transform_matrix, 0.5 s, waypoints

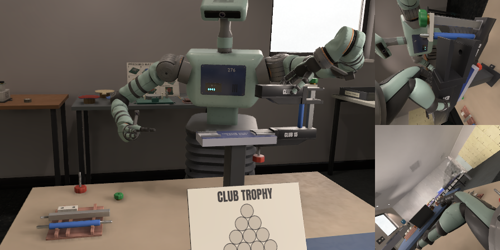R 411 -266 191, 47 87 13, 87 -48 9, 81, tips 13 -10 103, 18 89 104, 3 90 105. L 549 209 373, 30 -61 -73, 90 44 0, 34, tips 12 -13 104, 17 -59 105, 4 -60 105. Base. Camera 1632 58 498, -97 -13 -22, -14 99 2
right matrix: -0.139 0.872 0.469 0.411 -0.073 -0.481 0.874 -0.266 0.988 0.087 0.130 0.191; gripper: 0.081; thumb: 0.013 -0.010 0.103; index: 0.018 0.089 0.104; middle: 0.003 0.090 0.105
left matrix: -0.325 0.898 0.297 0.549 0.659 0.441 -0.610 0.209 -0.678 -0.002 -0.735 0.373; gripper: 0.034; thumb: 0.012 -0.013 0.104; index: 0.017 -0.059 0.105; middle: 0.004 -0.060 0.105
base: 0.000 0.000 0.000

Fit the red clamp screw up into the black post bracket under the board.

right matrix: -0.142 0.872 0.468 0.411 -0.072 -0.481 0.874 -0.265 0.987 0.091 0.131 0.192
left matrix: -0.321 0.897 0.304 0.549 0.654 0.442 -0.614 0.209 -0.685 0.001 -0.728 0.374; gripper: 0.019; thumb: 0.014 -0.047 0.093; index: 0.017 -0.037 0.098; middle: 0.004 -0.048 0.101
base: 0.012 -0.058 0.067
